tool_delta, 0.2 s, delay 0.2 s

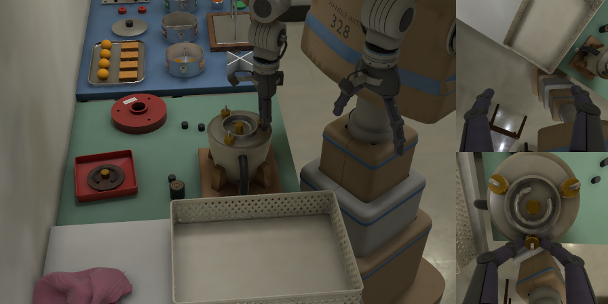R 85 927 1203, 0 100 0, -9 0 100, 25, tips 0 -21 146, 0 21 146. L 256 722 911, 0 100 0, -63 0 78, 126, tips 0 75 146, 0 -74 147. Base. Camera 1103, 0 65 76, 100 0 0

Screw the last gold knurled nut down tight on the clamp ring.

R501500484500500500502t500498500i500500500 L500500500500500500500 B500500500
